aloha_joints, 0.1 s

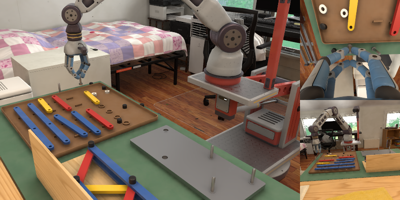R joints 32 42 84 0 54 -32, 860 -340 68, 0 0 -100, 100 -1 0, 3, tips 18 -9 147, 18 10 147, -18 6 145, -18 -6 145. Torso joints 291. Base. Camera 1380 802 508, -57 -71 -42, -78 62 1
[0.559, 0.740, 1.460, 0.003, 0.940, -0.552, 0.02, 0.018, -0.009, 0.147, 0.018, 0.010, 0.147, -0.018, 0.006, 0.145, -0.018, -0.006, 0.145, 0.291, 0.000, 0.000, 0.000]

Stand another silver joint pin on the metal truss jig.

[0.527, 0.686, 1.483, 0.003, 0.973, -0.520, 0.00, 0.018, 0.000, 0.143, 0.018, -0.003, 0.141, -0.018, -0.004, 0.141, -0.018, 0.003, 0.141, 0.291, 0.000, 0.000, 0.000]
